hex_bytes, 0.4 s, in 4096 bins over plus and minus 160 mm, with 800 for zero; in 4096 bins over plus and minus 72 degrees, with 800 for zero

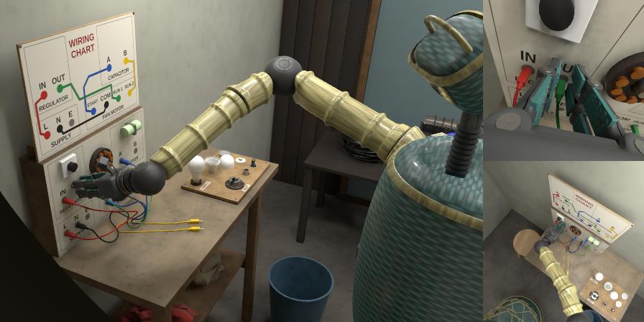R -400 719 1135, -84 38 38, 41 -1 91, 18. Camera 907, 2 48 88, 100 -5 0

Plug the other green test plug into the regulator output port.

7E68017C0800800800D6E
